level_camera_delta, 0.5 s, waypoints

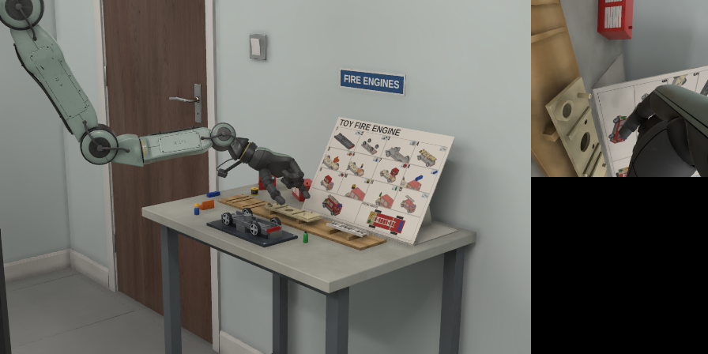R 76 579 2112, 49 65 -58, 76 -1 64, 49, tips 19 9 149, 19 103 150, 8 52 90, -13 48 80. Base. Camera 648, 0 24 97, 100 0 0

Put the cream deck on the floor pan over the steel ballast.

R501541500499500499501t500500500i500500500m500500500r500501499
